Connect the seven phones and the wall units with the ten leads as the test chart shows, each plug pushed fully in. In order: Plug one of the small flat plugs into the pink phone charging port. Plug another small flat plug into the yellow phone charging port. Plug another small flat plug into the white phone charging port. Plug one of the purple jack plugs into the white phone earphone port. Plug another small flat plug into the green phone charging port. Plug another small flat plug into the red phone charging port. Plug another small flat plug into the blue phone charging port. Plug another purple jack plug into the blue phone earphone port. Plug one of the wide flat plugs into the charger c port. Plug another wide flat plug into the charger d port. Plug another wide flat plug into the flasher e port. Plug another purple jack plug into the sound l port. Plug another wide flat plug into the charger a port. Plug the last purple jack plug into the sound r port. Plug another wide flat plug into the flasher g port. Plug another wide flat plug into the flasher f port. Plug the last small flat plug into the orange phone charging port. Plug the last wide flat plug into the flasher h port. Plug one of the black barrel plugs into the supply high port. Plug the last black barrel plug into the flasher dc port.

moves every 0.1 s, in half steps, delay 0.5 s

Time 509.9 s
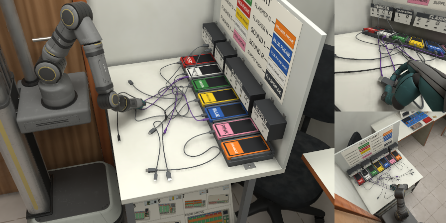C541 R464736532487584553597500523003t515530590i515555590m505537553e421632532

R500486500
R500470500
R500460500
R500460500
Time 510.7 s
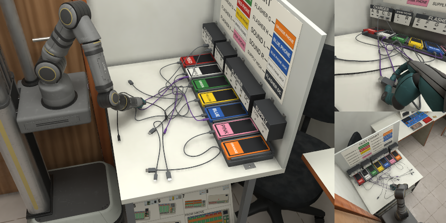C541 R464733532488584553597500523004t514530590i515555590m505538553e418629533

hold
hold
hold
hold
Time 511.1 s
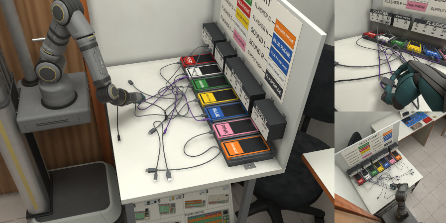C541 R464729532487584553597500523004t514530590i515555590m505538553e414628533

hold
hold
hold
hold
hold
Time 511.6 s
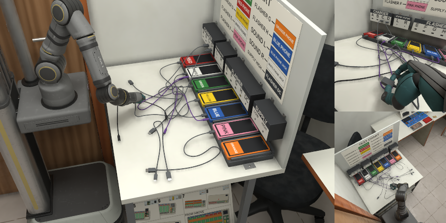C541 R464729532487584553597500523004t514530590i515555590m505538553e414628533

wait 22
R517482504500512500500
R535466507502526499500
R559450512504542498500
R579444516503550497500
R593444519503556497500
R600448520503560497500
R605454522503560497500
R610462522502560495500
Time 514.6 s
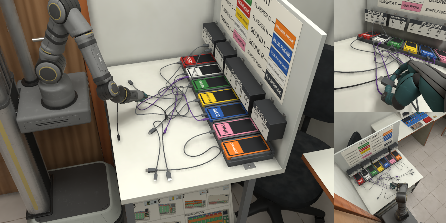C541 R467725533492584554599500514004t514530590i515555590m505538553e411626534

R615468525502560495500
R616474526502560495500
R616480526500560496500
R616486526500560496500
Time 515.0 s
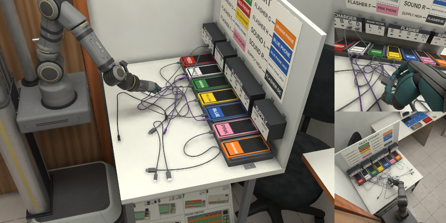C541 R486715536514583555597498477003t515530590i515554590m505538553e403623536

R616490526500560496500
R617490528499560494500
R616490531498560494500
R615492534497558493500e565604607
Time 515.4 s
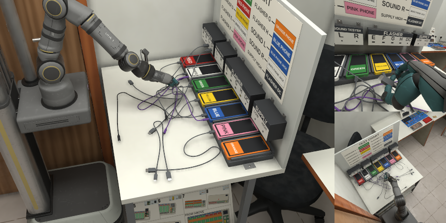C541 R504711540533581548585496448003t515530590i515554590m505538553e406624540

R612496532497554493500
R608500530498546494500
R594502525498530496500
R573504519
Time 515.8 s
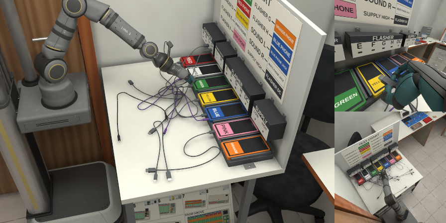C541 R524709543549581534561496421003t515530590i515554590m505538553e417632556

R545502509
hold
hold
hold
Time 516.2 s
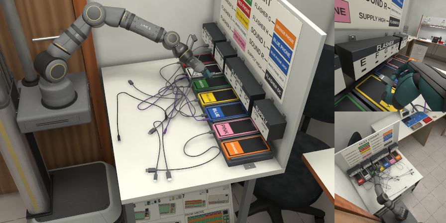C541 R544708548559579516534494406003t515530590i515554590m505538553e429649570

hold
hold
hold
hold
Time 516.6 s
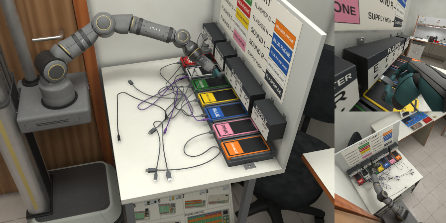C541 R552709550560579514531493405003t515530590i515554590m505538553e437659568

R499498498
hold
hold
hold
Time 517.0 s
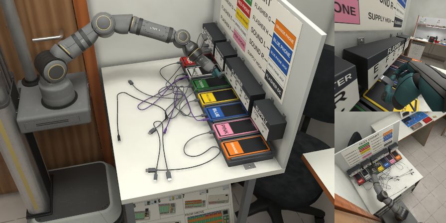C541 R552709550560579514531493405003t515530590i515554590m505538553e437659568

hold
R502500499493500509500
R506500499486500519500
R510502502482502525500
R510502502482502525500
hold
R503500501495500509500
hold
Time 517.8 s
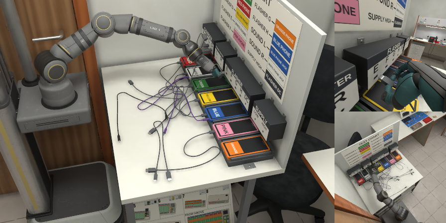C541 R552708550559580513531493405003t515530590i515554590m505538553e437659567

hold
hold
hold
hold
